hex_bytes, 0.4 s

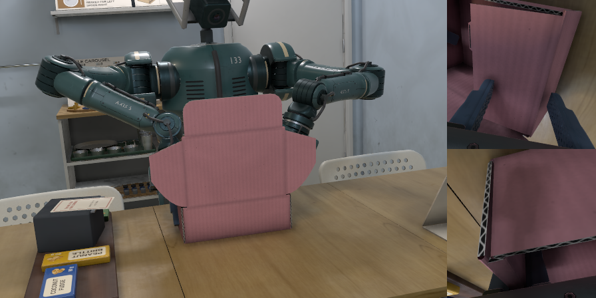R -114 369 1030, 10 87 -49, 98 0 21, 9. L 89 309 1068, -44 86 -25, 87 48 10, 63. Base. Camera 398, -1 21 98, 100 6 0

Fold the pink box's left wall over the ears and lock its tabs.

800800800800800800FFF8448619204EF65388E901800800800
